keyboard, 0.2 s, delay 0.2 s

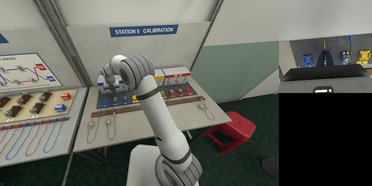R -215 566 548, -2 100 9, 98 0 18, 6. Base. Head 5 46. Camera 637, 0 72 69, 100 0 0

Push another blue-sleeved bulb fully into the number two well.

> x6
